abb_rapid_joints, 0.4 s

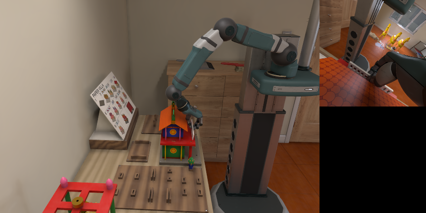R joints 76 63 84 69 -161, 143 -424 144, -19 -4 -98, 2 100 -5, 2, tips 15 37 124, 19 54 125, 4 55 125. Torso joints 789. Base. Camera 1209 -543 745, -91 -5 -42, -5 100 -1
MoveAbsJ [75.6,62.8,83.8,69.2,-160.6], vmax, fine, tool0;
g_MoveTo 2.3;
Set_thumb [14.6,37.3,123.6];
Set_index [19.3,54.3,125.3];
Set_middle [4.2,54.9,124.6];
Set_torso [788.7];
Set_base [0.0,0.0,0.0];

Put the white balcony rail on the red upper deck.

g_MoveTo 9.1;
Set_thumb [13.9,37.7,123.5];
Set_index [17.5,62.2,125.5];
Set_middle [4.2,63.4,124.6];
